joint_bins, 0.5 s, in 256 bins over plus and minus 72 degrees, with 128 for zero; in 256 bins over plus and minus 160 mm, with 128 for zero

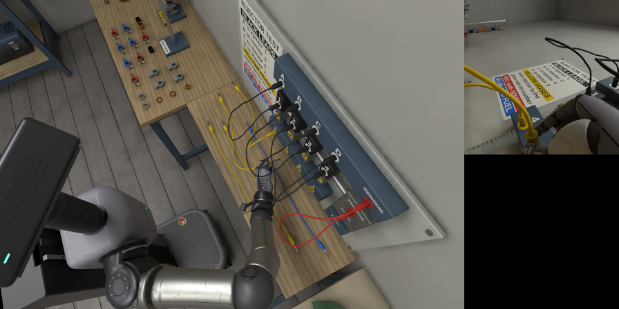R joints 109 31 28 106 -74 54 -30, 531 14 938, 66 51 -55, 10 67 74, 3, tips 12 29 104, 13 52 105, 6 38 54, -8 36 47. Torso joints 776. Base. Camera 342 -254 1819, 10 38 -92, 89 -44 -8

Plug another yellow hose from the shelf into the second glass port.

127 125 128 120 119 131 139 0 128 128 128 128 128 128 128 128 128 128 128 128 128 128 128 128
